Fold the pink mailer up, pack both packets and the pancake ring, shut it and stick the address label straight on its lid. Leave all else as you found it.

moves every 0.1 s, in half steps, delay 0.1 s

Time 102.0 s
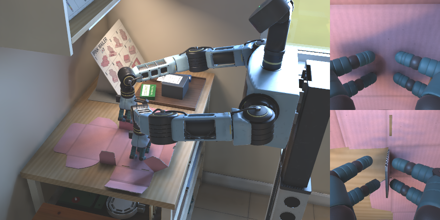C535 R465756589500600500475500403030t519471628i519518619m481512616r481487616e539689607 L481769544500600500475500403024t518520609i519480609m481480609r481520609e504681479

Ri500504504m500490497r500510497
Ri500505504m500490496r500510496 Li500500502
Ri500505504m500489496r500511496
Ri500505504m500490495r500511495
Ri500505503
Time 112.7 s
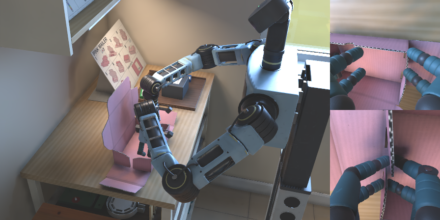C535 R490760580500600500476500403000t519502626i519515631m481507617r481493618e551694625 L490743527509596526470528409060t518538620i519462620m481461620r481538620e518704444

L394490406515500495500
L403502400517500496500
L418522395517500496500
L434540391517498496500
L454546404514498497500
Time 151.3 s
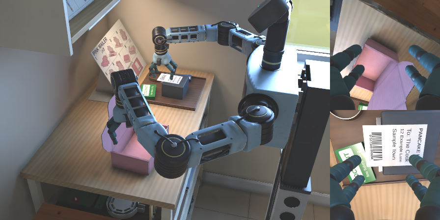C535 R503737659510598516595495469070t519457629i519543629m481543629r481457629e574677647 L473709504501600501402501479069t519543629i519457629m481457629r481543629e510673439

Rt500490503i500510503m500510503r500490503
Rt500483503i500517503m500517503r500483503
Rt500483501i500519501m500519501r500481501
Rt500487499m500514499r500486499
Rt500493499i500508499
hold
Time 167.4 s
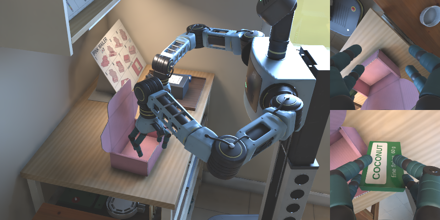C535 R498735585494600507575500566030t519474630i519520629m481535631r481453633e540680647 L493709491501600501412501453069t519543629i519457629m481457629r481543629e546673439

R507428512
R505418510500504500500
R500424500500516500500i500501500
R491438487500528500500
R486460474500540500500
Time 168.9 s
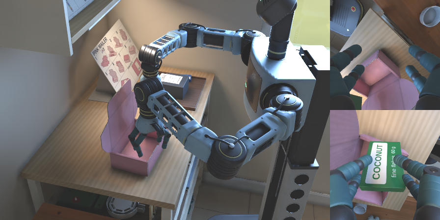C535 R489719571501599511600499497031t519474630i519520629m481535631r481453633e529672630 L493709491501600501412501453069t519543629i519457629m481457629r481543629e546673439

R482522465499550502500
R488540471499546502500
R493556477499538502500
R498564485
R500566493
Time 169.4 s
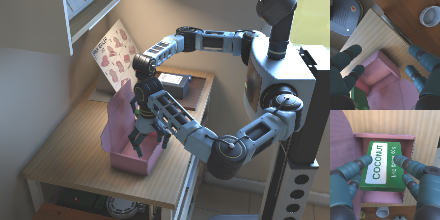C535 R487727565504599510595500468031t519474630i519520629m481535631r481453633e527675623 L493709491501600501412501453069t519543629i519457629m481457629r481543629e546673439

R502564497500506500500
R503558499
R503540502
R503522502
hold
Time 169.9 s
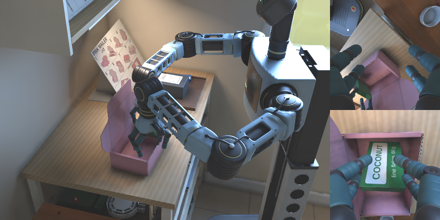C535 R486737564504599510594499466031t519474630i519520629m481535631r481453633e528679622 L492709491501600501412501453069t519543629i519457629m481457629r481543629e546673439

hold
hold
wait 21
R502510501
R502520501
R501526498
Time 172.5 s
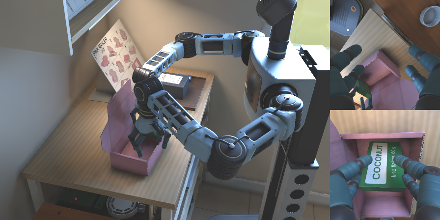C535 R487738564504599510594499466031t519474630i519520629m481535631r481453633e528680622 L493709491501600501412501453069t519543629i519457629m481457629r481543629e546673439

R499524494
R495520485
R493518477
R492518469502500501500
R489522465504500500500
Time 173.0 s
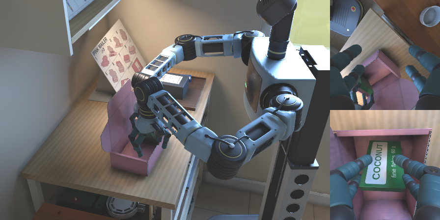C535 R486743562504599510594499466031t519474630i519520629m481535631r481453633e527682618 L493709491501600501412501453069t519543629i519457629m481457629r481543629e546673439

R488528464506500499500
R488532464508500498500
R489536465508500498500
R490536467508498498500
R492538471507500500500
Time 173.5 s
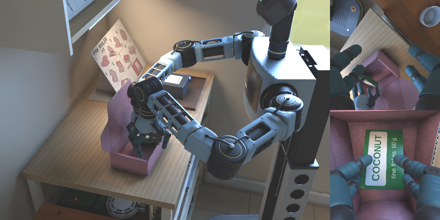C535 R483748555506599514594499466031t519474630i519520629m481536631r481453633e526684608 L492709491501600501412501453069t519543629i519457629m481457629r481543629e546673439

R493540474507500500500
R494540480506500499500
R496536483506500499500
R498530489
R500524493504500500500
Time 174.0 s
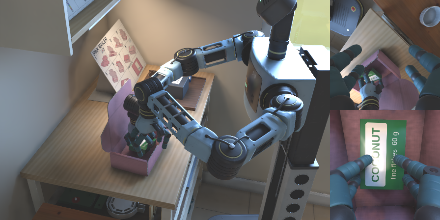C535 R481756550508598519594499466031t519474630i519520629m481536631r481452633e527687596 L493709491501600501412501453069t519543629i519457629m481457629r481543629e546673439

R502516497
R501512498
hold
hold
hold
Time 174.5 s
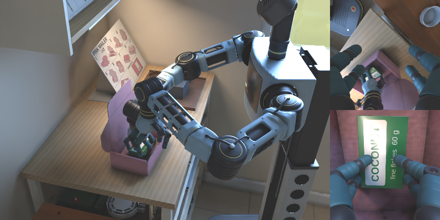C535 R481760549508597523594501466031t519474630i519520629m481537632r481452633e528688591 L493709491501600501412501453069t519543629i519457629m481457629r481543629e546673439

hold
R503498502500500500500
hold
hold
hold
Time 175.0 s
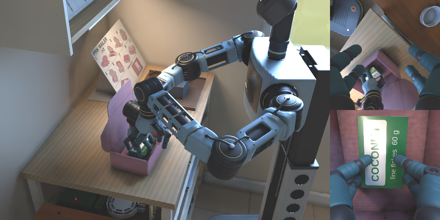C535 R481759549508597524594501466031t519474630i519520629m481537632r481452633e528688590 L493709491501600501412501453069t519543629i519457629m481457629r481543629e546673439

R503498502500500500500
hold
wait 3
Rt500498500i500503501m500484497r500517500
Rt500489502i500514503m500497500r500509500
Rt500479501i500526502m500509500r500501499
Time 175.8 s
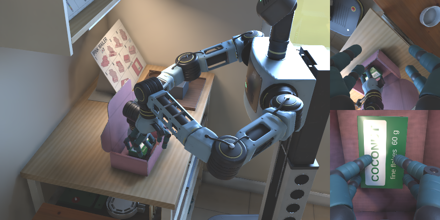C535 R481759549508597524594501466034t519472630i519522629m481538631r481452633e528688590 L493709491501600501412501453069t519543629i519457629m481457629r481543629e546673439

Rt500478501i500528502m500513500r500498499
Rt500482499i500527499m500512499r500497498
Rt500493500i500514499m500508499
Rt500499500i500505499m500503499
Ri500499500
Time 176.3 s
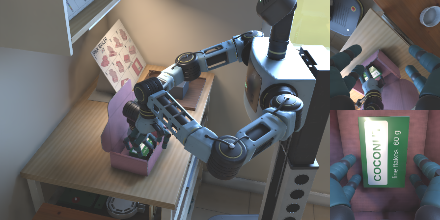C535 R481759549508597524594501466087t519448631i519552631m481551631r481450631e528688590 L493709491501600501412501453069t519543629i519457629m481457629r481543629e546673439

R503484502496500500500m500499500
R503462502494500501500
R503430502
R505402503
R514390516497498501500
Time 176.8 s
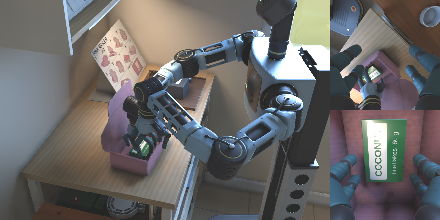C535 R481753549507597522594501466084t519450631i519550631m481550631r481450631e527686593 L492709491501600501412501453069t519543629i519457629m481457629r481543629e546673439

R522394540496498500500
R534418574493496500500
R544448606490494501500
R551474628489492502500
R555490640487492501500
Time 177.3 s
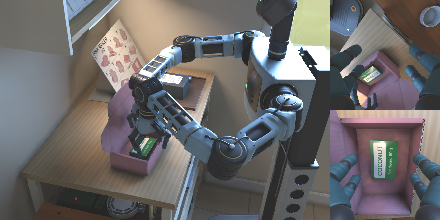C535 R487736562504599517595501469084t519450631i519550631m481550631r481450631e526678618 L492709491501600501412501453069t519543629i519457629m481457629r481543629e546673439

R559498642487492501500
R559498642488494500500
R559500642488494500500
R558500644488492500500
R555500644487492501500
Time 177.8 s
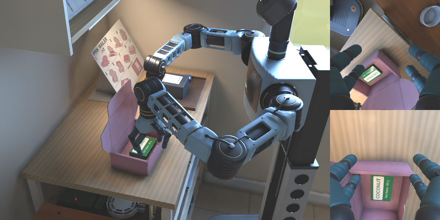C535 R497736590502600508596501474084t519450631i519550631m481550631r481450631e541678648 L493709491501600501412501453069t519543629i519457629m481457629r481543629e546673439

R549500646490492501500
R539502646493492500500
R528502649494492501500
R517500648497492501500
R507500649500494500500
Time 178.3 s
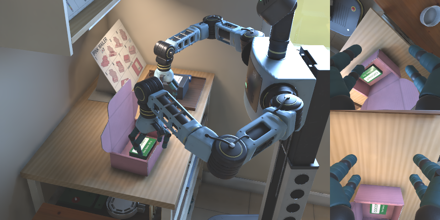C535 R504736618500600501598500479084t519450631i519550631m481550631r481450631e563676666 L493709491501600501412501453069t519543629i519457629m481457629r481543629e546673439

R495500649503494499500
R488502649506494499500
R484502647507494500500
R482502647507494500500
R481500645507494500500
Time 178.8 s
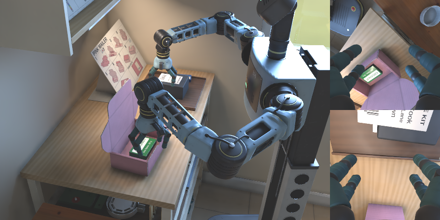C535 R501737648501600503599500484084t519450631i519550631m481550631r481450631e573674670 L493709491501600501412501453069t519543629i519457629m481457629r481543629e546673439

R480500646507494500500
R480500646507492500500
R480502646507492500500
R479502644507492500500
R480502642507494500500e461502487
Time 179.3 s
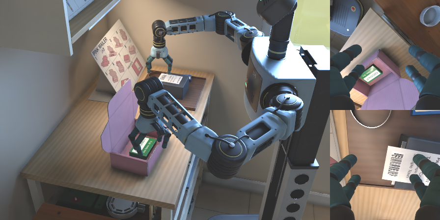C535 R497737674501600506599500488084t519450631i519550631m481550631r481450631e573674670 L493709491501600501412501453069t519543629i519457629m481457629r481543629e546673439

R482502628509494501500
R486500607
R490498575
hold
hold
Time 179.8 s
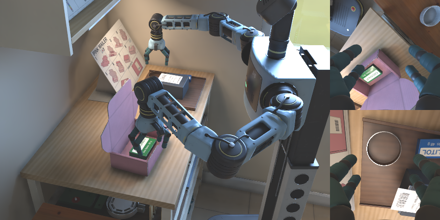C535 R494738697501600509600500491084t519450631i519550631m481550631r481450631e566674667 L492709492501600501412501453069t519543629i519457629m481457629r481543629e546673439

R501498503
hold
hold
R502518501t500493500i500507500m500507500r500493500
R502538501t500487500i500513500m500513500r500487500
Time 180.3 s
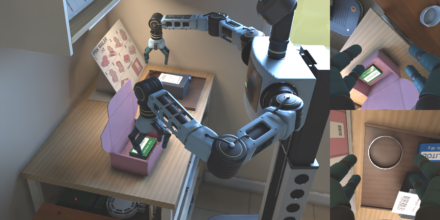C535 R493738698501599510600500491085t519450631i519550631m481550631r481450631e565675667 L493709491501600501412501453069t519543629i519457629m481457629r481543629e546673439

R502568501
R502586501
R503594499
R503588499
R504572498
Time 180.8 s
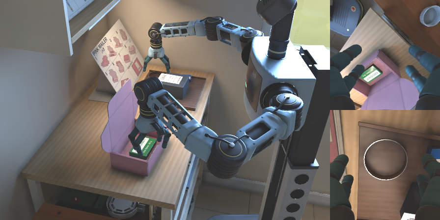C535 R493752698501600510600500491110t519437631i519563631m481563631r481437631e562679665 L493709492501600501412501453069t519543629i519457629m481457629r481543629e546673439

R504556498
R504534498
hold
hold
hold
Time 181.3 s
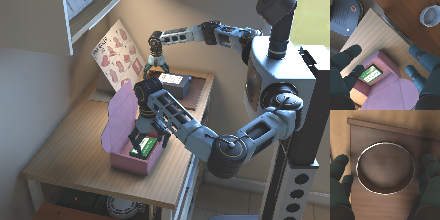C535 R493762698501599510600500491110t519437631i519563631m481563631r481437631e560683662 L493709491501600501412501453069t519543629i519457629m481457629r481543629e546673439

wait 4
R502496497
hold
hold
hold
Rt500505500i500494500m500494500r500506500
hold
Rt500505500r500506500
Rt500505500i500495500m500495500r500506500
Rt500505500i500495500m500495500r500506500
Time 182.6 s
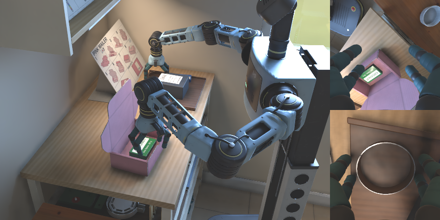C535 R493761698501599510600500491100t519442631i519558631m481558631r481442631e560683662 L493709491501600501412501453069t519543629i519457629m481457629r481543629e546673439

Rt500504500i500495500m500495500r500506500
Rt500504500i500495500m500495500r500506500
Rt500504500i500495500m500495500r500506500
Rt500505500i500495500m500494500r500506500
Rt500505500i500495500m500494500r500506500
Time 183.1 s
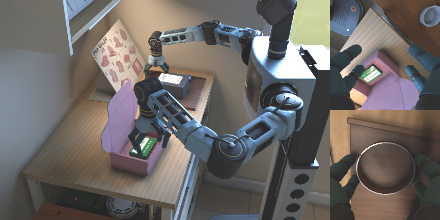C535 R493761698501599510600500491085t519449631i519551631m481551631r481451631e560683662 L493709491501600501412501453069t519543629i519457629m481457629r481543629e546673439

Rt500505500i500495500m500494500r500506500
Rt500505500i500495500m500499500r500501500
Rt500501500i500499500
Rt500505500i500490501m500489501r500511501
Rt500511500i500480500m500479500r500521500
Rt500517499i500472498m500471498r500528498
Ri500474498m500473498r500528497
hold
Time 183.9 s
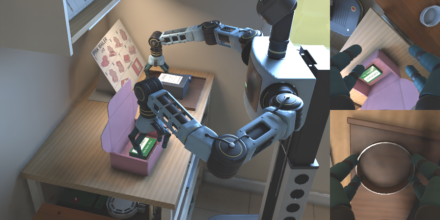C535 R493761698501599510600500491075t519455631i519546631m481546631r481454631e560683662 L493709491501600501412501453069t519543629i519457629m481457629r481543629e546673439

hold
R504472498
R504444498
R503410499
R503388495
R506382475
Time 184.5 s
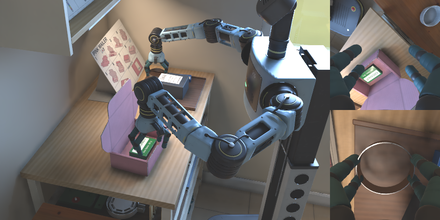C535 R493755698500599510600500491075t519455631i519546631m481547631r481455631e562680664 L492709492501600501412501453069t519543629i519457629m481457629r481543629e546673439

R510390452498502499500
R515420414
R520454384496506500500
R524478363494506498500
R526492353493508500500
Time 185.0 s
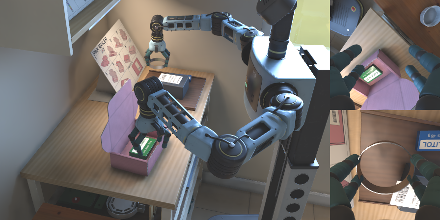C535 R495736685500600510599501489075t519455631i519546631m481547631r481455631e572674669 L493709491501600501412501453069t519543629i519457629m481457629r481543629e546673439

R528496349493506500500
R526498348493506500500
R526500348491506499500
R526500348491508499500
R526500348491508499500e475502494
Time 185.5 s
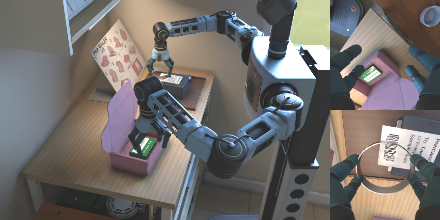C535 R499736656500600506599501485075t519455631i519546631m481547631r481455631e574673670 L493709491501600501412501453069t519543629i519457629m481457629r481543629e546673439

R524498347491508499500e466500490
R523498346e456506484
R517500347494506498500e443512478
R510500347496508500500e428514468
R500500348
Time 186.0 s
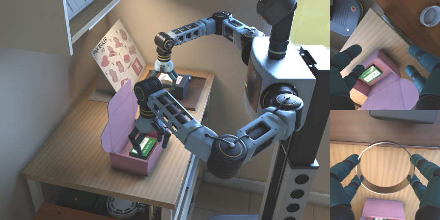C535 R503735630500600503598501481075t519455631i519546631m481547631r481455631e569674668 L493709491501600501412501453069t519543629i519457629m481457629r481543629e546673439

R488498348498508499500
R478498348501508498500
R467498351504508498500
R459498353504508498500
R455498355506508499500e395506385
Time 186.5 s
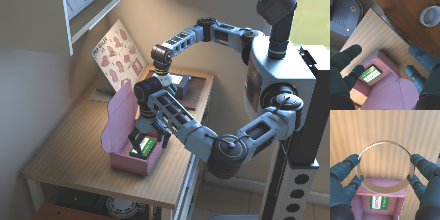C535 R500736600501600503597500475075t519455631i519546631m481547631r481455631e550678657 L493709491501600501412501453069t519543629i519457629m481457629r481543629e546673439

R453496358504508500500
R451496357506508502500
R452498360506508502500
R453508363504508500500
R455524374504506500500
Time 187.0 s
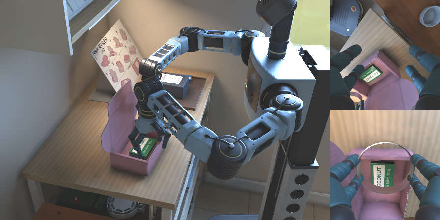C535 R490736570503600508595499469075t519455631i519546631m481547631r481455631e529679626 L493709491501600501412501453069t519543629i519457629m481457629r481543629e546673439

R462554407
R471582446502502501500
R482592476
R489590495
R495576504
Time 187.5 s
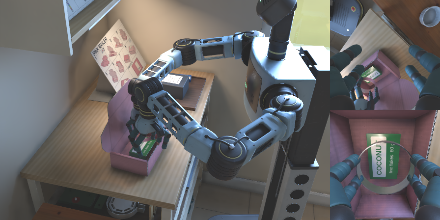C535 R483748554505599510594499467075t519455631i519546631m481547631r481455631e526685610 L493709491501600501412501453069t519543629i519457629m481457629r481543629e546673439

R500562504
R500540504
hold
hold
hold
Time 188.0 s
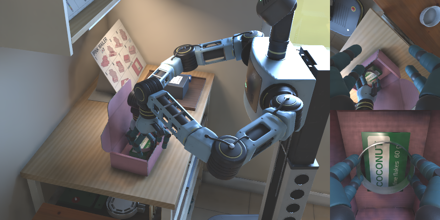C535 R482758554504599510594499467075t519455631i519546631m481547631r481455631e527688608 L493709491501600501412501453069t519543629i519457629m481457629r481543629e546673439

hold
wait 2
R502500504
R503500507
hold
hold
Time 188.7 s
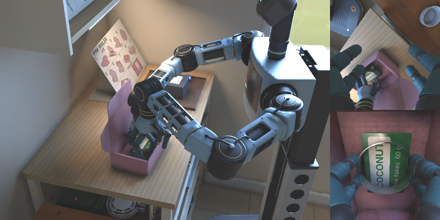C535 R482758555504599510594500467075t519455631i519546631m481547631r481455631e527688609 L493709491501600501412501453069t519543629i519457629m481457629r481543629e546673439

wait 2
Rt499512500i501479499m501479499r501522499
Rt500505500i500492500m500492500r500508500
Rt500499500i500501500m500501500r500499500
Rt500497500i500503500m500503500r500497500
Rt500495500i500505500m500505500r500495500
Rt500491500i500508500m500508500r500492500
Rm500506500
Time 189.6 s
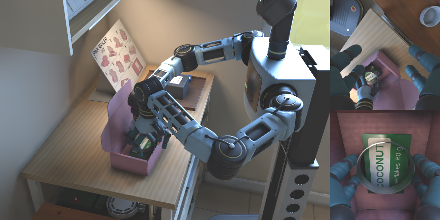C535 R482758555504599510594500467086t519449631i519551631m481552631r481449631e527688609 L493709491501600501412501453069t519543629i519457629m481457629r481543629e546673439

Rt500496500i500503500m500502500r500496500
R502496501r500499500
R502476501t499501500
R503448502
R506416502
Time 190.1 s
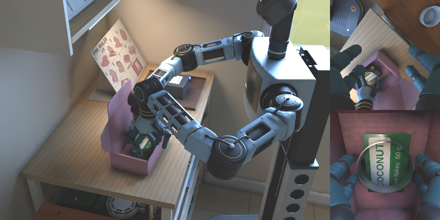C535 R482756555504599510594500467093t519446631i519555631m481554631r481446631e527688609 L493709491501600501412501453069t519543629i519457629m481457629r481543629e546673439

R509392504
R519394529499498502500
R530412564497498501500
R543444599496496500500
R551468625496494500500
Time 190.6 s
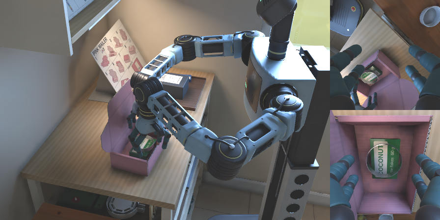C535 R486737562502600508595501468092t518446631i519554631m481554631r481446631e527680622 L493709491501600501412501453069t519543629i519457629m481457629r481543629e546673439

R556488638496492500500
R559496645494492501500
R559498645493492500500
R559500645494492498500
R559500645494492498500
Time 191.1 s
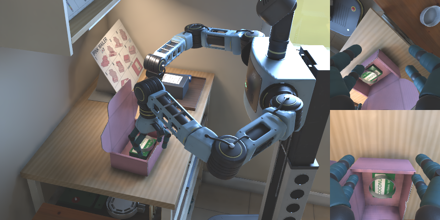C535 R496736589500600504596501473092t518446631i519554631m481554631r481446631e542678649 L493709491501600501412501453069t519543629i519457629m481457629r481543629e546673439

R559502645496494500500
R555500644497494501500
R555500644498494499500
R552502645499492497500
R549502646501492498500
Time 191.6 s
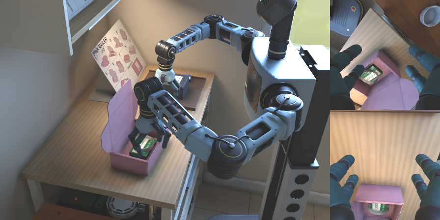C535 R506736618500600501597500477092t518446631i519554631m481554631r481446631e565675666 L493709491501600501412501453069t519543629i519457629m481457629r481543629e546673439

R547502646503492499500
R545502645506492499500
R545500645
R543500644506494499500
R543500644506494499500
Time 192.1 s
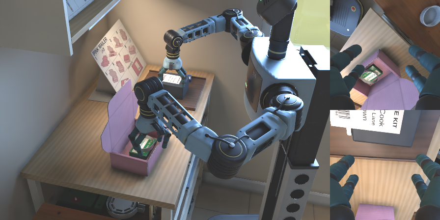C535 R514737647500600502598500482092t518446631i519554631m481554631r481446631e586671672 L493709491501600501412501453069t519543629i519457629m481457629r481543629e546673439

R543500644506492499500
R543502644506492499500e560488503
R543502644506492499500e550492499
R543500644506494499500e542496498
R543500641504494500500
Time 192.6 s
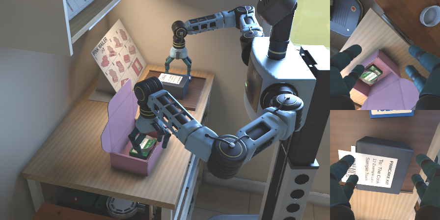C535 R522737676501600505599500488092t518446631i519554631m481554631r481446631e597668673 L493709491501600501412501453069t519543629i519457629m481457629r481543629e546673439

R537500624504494500500
R531500600
R521500563504496500500
R512498534
hold
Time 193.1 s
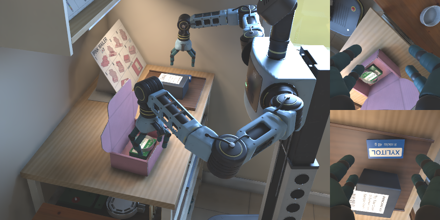C535 R527738694500600506600500491092t518446631i519554631m481554631r481446631e600667672 L493709492501600501412501453069t519543629i519457629m481457629r481543629e546673439

hold
hold
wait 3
R502498494
hold
R502498494
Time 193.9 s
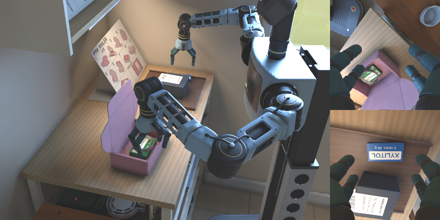C535 R527737695500600507600500491092t518446631i519554631m481554631r481446631e600667672 L493709492501600501412501453069t519543629i519457629m481457629r481543629e546673439

hold
hold
hold
R502518497t500491500i500509500m500509500r500491500
R504540498
R504570498i500507500r500493500
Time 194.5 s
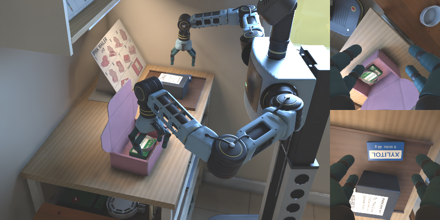C535 R527739694500600507600500491101t518441631i519558631m481558631r481442631e600667672 L493709491501600501412501453069t519543629i519457629m481457629r481543629e546673439

R503590499
R503594499
R504586498
R504568498
R502552497
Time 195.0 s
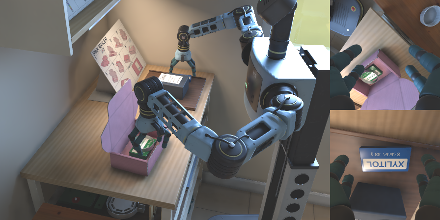C535 R527754694501600507600500491110t518437631i519563631m481563631r481437631e595669673 L492709492501600501412501453069t519543629i519457629m481457629r481543629e546673439

R502532497
hold
hold
R503500499
hold
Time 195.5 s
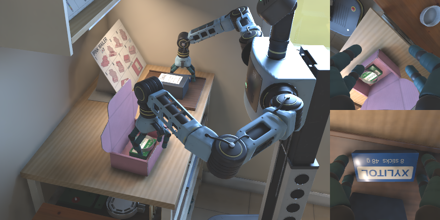C535 R527761694500600507600500491110t518437631i519563631m481563631r481437631e593670673 L493709491501600501412501453069t519543629i519457629m481457629r481543629e546673439

hold
Rt500505500i500495500m500495500r500505500
hold
Rt500505500r500505500
Rt500505500i500496500m500496500r500505500
Rt500505500i500496500m500496500r500505500
